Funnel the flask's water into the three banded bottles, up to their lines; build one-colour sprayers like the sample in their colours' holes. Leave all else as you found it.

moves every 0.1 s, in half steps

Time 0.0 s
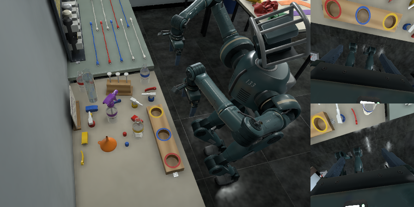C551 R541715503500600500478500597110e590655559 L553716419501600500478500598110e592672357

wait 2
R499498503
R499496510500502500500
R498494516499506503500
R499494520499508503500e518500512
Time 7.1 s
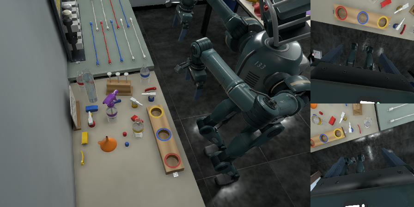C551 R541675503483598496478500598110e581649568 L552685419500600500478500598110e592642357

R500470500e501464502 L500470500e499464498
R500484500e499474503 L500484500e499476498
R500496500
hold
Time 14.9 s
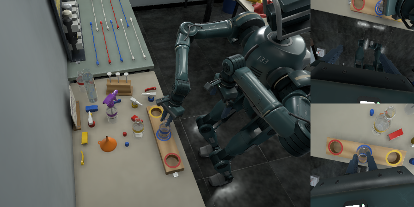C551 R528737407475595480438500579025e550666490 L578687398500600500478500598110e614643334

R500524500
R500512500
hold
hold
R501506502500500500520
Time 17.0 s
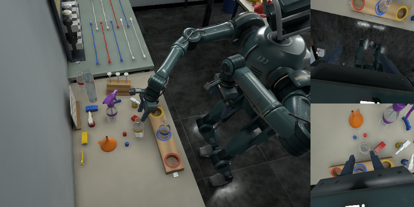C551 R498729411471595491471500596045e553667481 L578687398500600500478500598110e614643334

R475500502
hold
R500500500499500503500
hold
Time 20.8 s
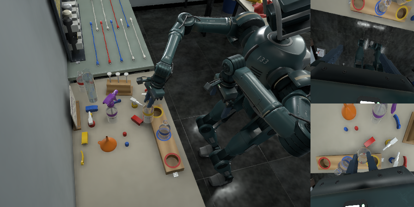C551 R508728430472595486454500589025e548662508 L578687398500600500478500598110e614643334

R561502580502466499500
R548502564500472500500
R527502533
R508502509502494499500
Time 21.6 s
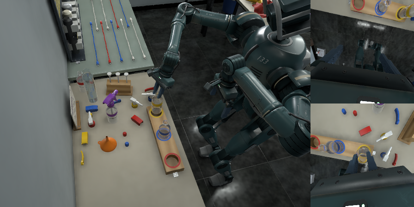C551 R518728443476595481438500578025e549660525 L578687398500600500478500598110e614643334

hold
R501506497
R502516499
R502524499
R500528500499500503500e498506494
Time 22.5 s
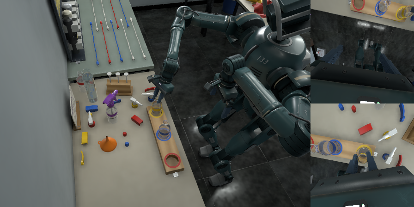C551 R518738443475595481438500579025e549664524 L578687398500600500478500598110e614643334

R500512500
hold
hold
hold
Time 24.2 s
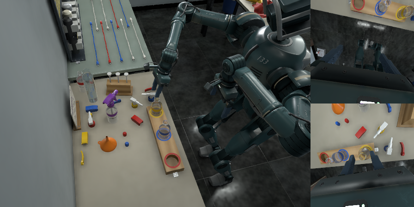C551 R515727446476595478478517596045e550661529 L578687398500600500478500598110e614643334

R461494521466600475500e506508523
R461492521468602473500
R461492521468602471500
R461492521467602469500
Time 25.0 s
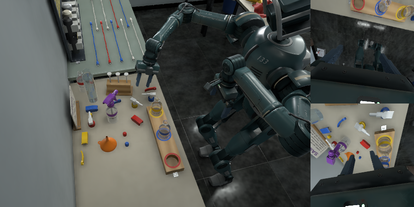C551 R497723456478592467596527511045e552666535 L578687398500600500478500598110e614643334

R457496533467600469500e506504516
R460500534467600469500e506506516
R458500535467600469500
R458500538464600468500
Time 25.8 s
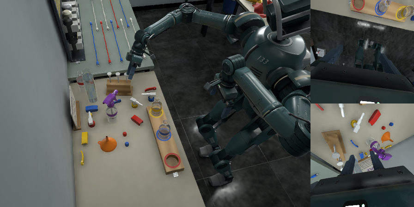C551 R479723471469586459516462409045e554669542 L578687398500600500478500598110e614643334

R460504544458596466500
R460504548458594466500e506500513
R461506553458594466500
R460506556456594467500
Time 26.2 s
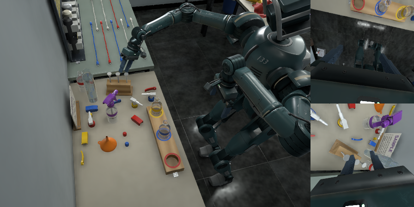C551 R472724480462582458453444432045e555670544 L578687398500600500478500598110e614643334

R462508559454594468500
R463510563453594469500
R465512562451592470500
R463510563448590472500
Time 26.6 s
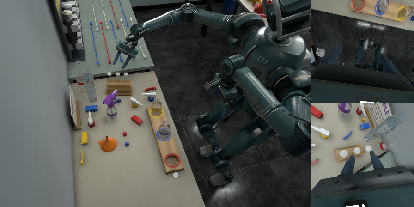C551 R462727495452577459413451510045e557672547 L578687398500600500478500598110e614643334

R464510565445590472500
R465510562442586471500
R465508559443582473500
R471506551452568479500
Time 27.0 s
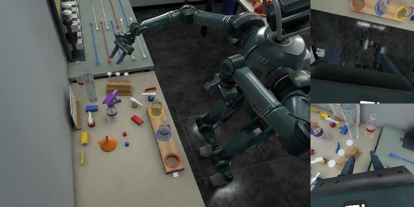C551 R455728507444573461429482568045e558675548 L578687398500600500478500598110e614643334

R480504535467546486500
R489502519480526492500
R497502507491512497500
hold
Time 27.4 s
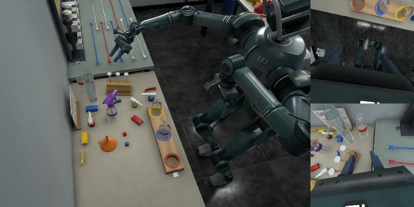C551 R452729512440571462447500585045e558676548 L578687398500600500478500598110e614643334

hold
hold
B504500501
B515500503
B530501506
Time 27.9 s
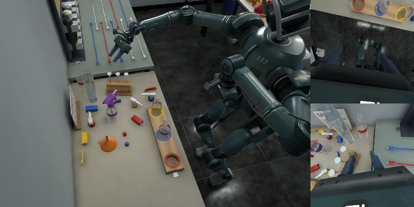C551 R452729511440570462447500585045e555676547 L577687397500600500478500598110e612643333

B544501509
B553502511
B557502512
B556502511
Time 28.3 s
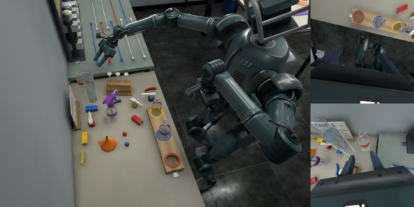C551 R428729499441570460444500583045e532676539 L557687389500600500475500597110e596643327

B549501510
B538501508
B523501505
R503496501
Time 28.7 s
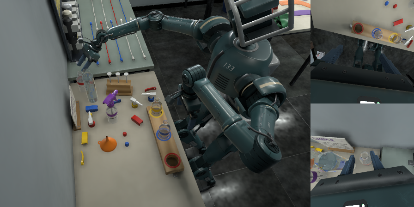C551 R410730489442571459442500582045e513676532 L542688383501600500472500596110e582643321

hold
hold
hold
hold
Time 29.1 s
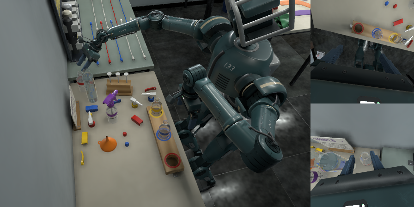C551 R411729489442571459442500582045e514676532 L543687383500600500472500596110e582643321

hold
hold
R492514498
R482528498
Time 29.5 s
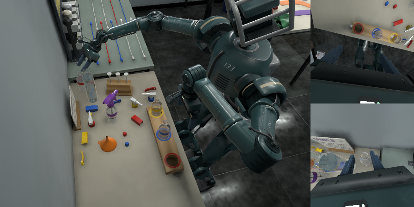C551 R410729489442570459442500582045e513677531 L543687383500600500472500596110e582643321

R481538493
R483540492
R488532493
R494522494
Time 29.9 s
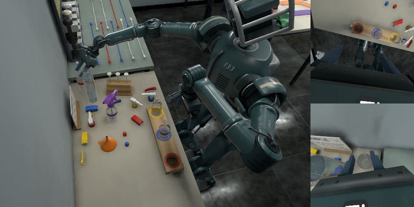C551 R406738488442571459442500582045e511683522 L542687383500600500472500596110e582643321

hold
hold
R499500503
hold
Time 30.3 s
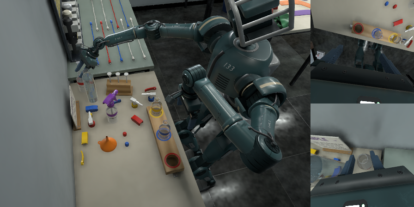C551 R406739488442570459442500582045e510683521 L542687383500600500472500596110e582643321

R500500500
hold
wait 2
R500498500
hold
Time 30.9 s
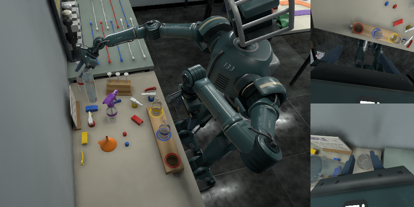C551 R406739488442570459442500582045e510683521 L542687383500600500472500596110e582643321

hold
hold
R500500500500500500476
hold
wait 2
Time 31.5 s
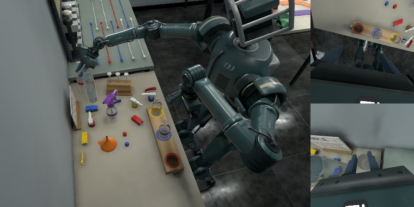C551 R406739488442570459442500582031e510683521 L542687383500600500472500596110e582643321

hold
hold
R500500500500500500495
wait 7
R500502500
hold
hold
R500474500
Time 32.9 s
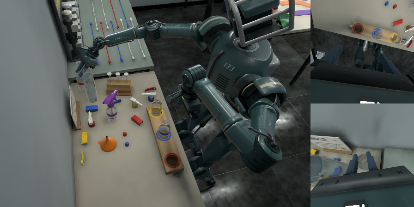C551 R406739488442570459442500582026e510683521 L542687383500600500472500596110e582643321

R500442500
R500404500
R502384499
R500374500500498500500
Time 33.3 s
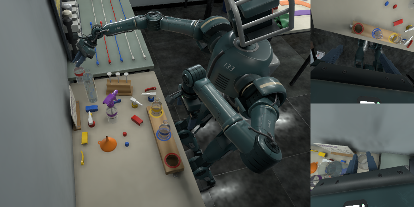C551 R406721488442570459442500582026e511673527 L542687383500600500472500596110e582643321

R500372500
R501370497500498500500
R501372497500496500500
R506380491499494498500
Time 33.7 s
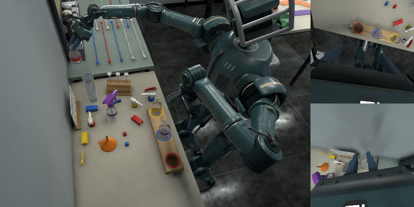C551 R406690487443571458440500580026e511661526 L542687383500600500472500596110e582643321

R515392483499490498500
R529410471500484500500
R543428457498478501500
R559452441498472501500
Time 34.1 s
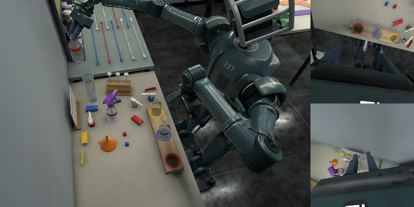C551 R412673482448571452432500573026e512652525 L542687383500600500472500596110e582643321

R574472427500464500500
R588486415500458500500
R596496407500454500500
R599502407499452498500
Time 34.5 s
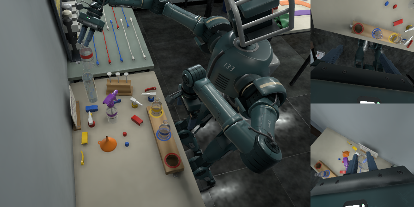C551 R433669462466571438412499547026e515652531 L542687383500600500472500596110e582643321

R601502406499452498500
R601502406499452498500e499496496
R601500406500452500500e492498484
R601500406500452500500e489500476
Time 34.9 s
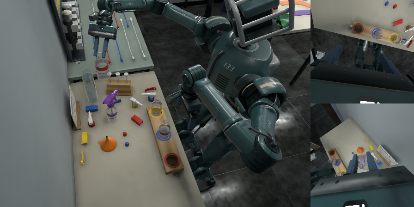C551 R455669443490571430401499513026e514652530 L542687383500600500472500596110e582643321

R600502409499454498500e484504470
R600500409500454500500
R601500411500452500500
R600500412500452500500
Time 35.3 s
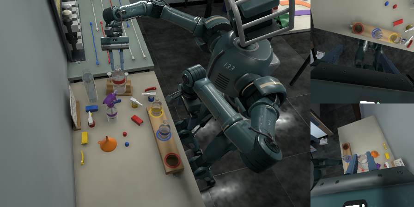C551 R477670424515571431402500478026e511653522 L542687383500600500472500596110e582643321

R600500412500454500500
R601500413500454500500
R599500414499454498500
R594510418499458498500
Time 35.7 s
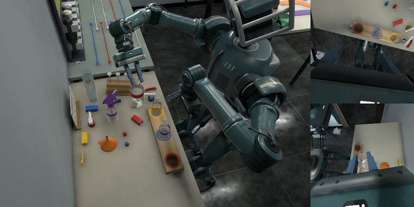C551 R499670406538571440415500447026e507653507 L542687383500600500472500596110e582643321

R589520424500462500500
R583536430500468500500
R574554434500476500500
R562576442500484500500
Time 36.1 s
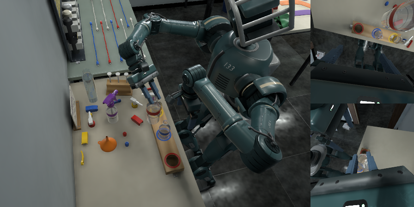C551 R516679391550571450429500430026e506656492 L542687383500600500472500596110e582643321

R555590449500490500500
R551600454500494500500
R548608453
R547610454500498500500
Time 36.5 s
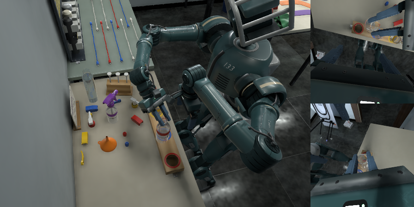C551 R527701381552571452432500427026e507666483 L542687383500600500472500596110e582643321

R546610457500498500500
R544608458
R541598461501498502500
R532574472
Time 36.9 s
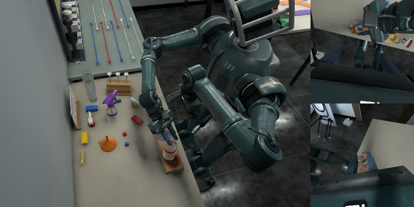C551 R537723372553571453434500425026e509677474 L542687383500600500472500596110e582643321

R519548482
R509522492
hold
hold
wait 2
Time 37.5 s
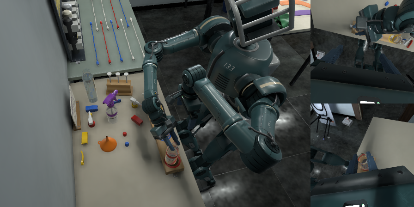C551 R539727370553571453433500426026e511680471 L542687383500600500472500596110e582643321

hold
R504504502499500498500
R509510503
R509518503499500498500
R506526501
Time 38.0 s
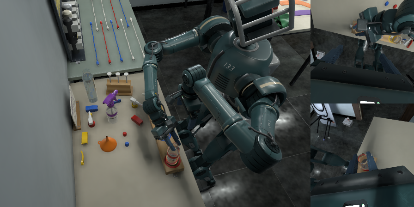C551 R540729371553570453433500426026e511682472 L542687383500600500472500596110e582643321

R503534501
R503538501
R502532499
R500522500
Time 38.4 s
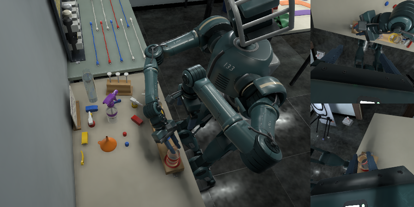C551 R540736371553570452433500426026e512686471 L542687383500600500472500596110e582643321

hold
R498506501500500500500
hold
hold
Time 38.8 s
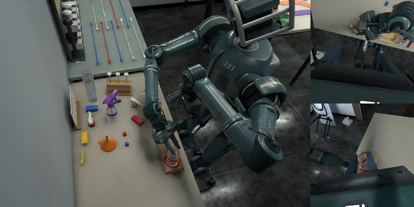C551 R541737371554569452433500425026e512686471 L542687383500600500472500596110e582643321

R498506501500500500520
hold
hold
hold
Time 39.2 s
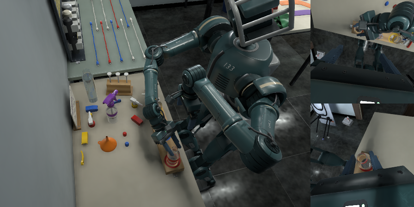C551 R540738371554570452433500425045e512687472 L542687383501600500472500596110e582643321

hold
hold
R500496500
R496482505
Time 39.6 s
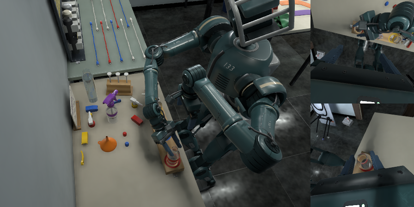C551 R540737371554569452433500425046e512687472 L542687383500600500472500596110e582643321

R488468511
R470458520503500505500
R451460531508500509500
R422488542517502518500
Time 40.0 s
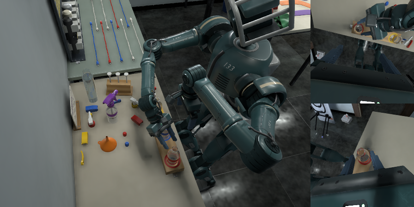C551 R532729376550574455433500426046e509680475 L542687383500600500472500596110e582643321

R399522551524502525500
R386540557529502529500
R386542557530502530500
R385542558530502530500
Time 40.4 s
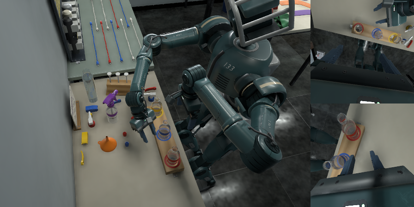C551 R508738388531591471432500427046e509674476 L542687383500600500472500596110e582643321

R385540558528502532500
R388538556528502532500
R399534551526502528500
R425524538521502520500
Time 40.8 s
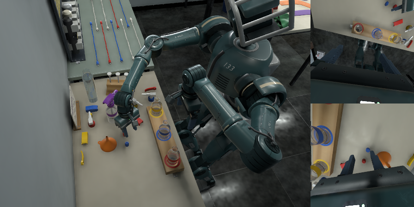C551 R485746399511599489431500428046e510672471 L542687383500600500472500596110e582643321

R452516522513502513500
R478508510506500508500
hold
R498500501
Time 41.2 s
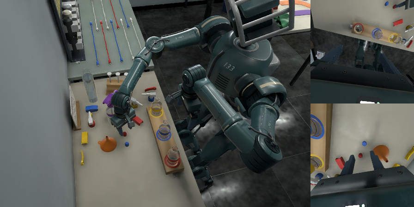C551 R481747401506600493431499428046e511673469 L542687383500600500472500596110e582643321

hold
hold
B509500500
B524499500
B540499499
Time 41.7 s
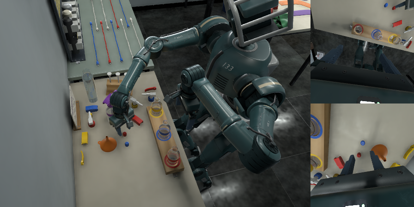C551 R478746400506600493431499428046e507672468 L539687382500600500472500596110e578643320

B548499499
B548499499
B539499500
B523499500
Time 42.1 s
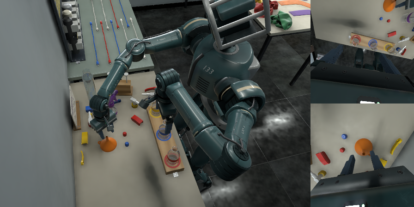C551 R458747395507600493430500428046e488673464 L519688377501600500473500596110e559643315

hold
hold
hold
hold
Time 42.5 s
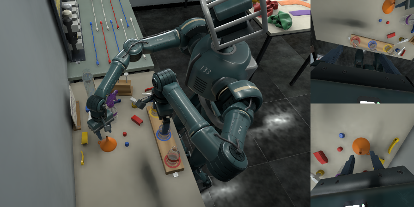C551 R457747395506600493431499428046e486673463 L518687377500600500473500596110e557643315

hold
hold
hold
R502500499500500500495
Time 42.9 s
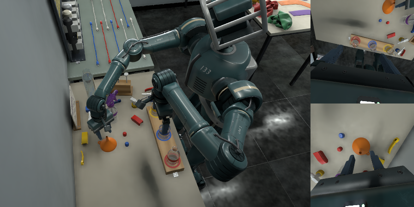C551 R456747395506600493431499428046e486673463 L518687377500600500473500596110e557643315

R504502499503502501500
R503500501503502501495
R502500499500500500500
R500500500500500500495
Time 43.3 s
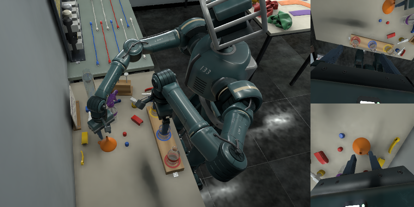C551 R457747395506600494430500429037e486672463 L518687377500600500473500596110e557643315

R500502500500500500500
R500500500
hold
hold
hold
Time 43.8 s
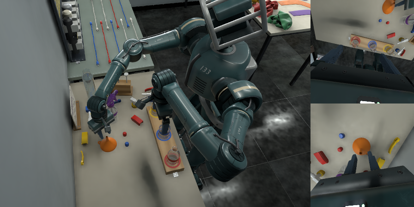C551 R457747395506600494430500429032e486672463 L518687377500600500473500596110e557643315

R504516502500498500500
R508532502
R508544502
R504544499
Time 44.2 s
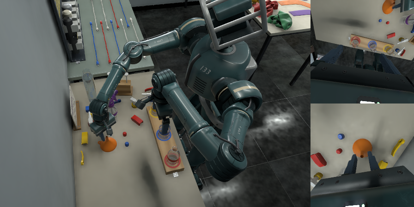C551 R458754395506600494431500428032e487675463 L518687377500600500473500596110e557643315

R503538501
R500524500
R499512498
hold
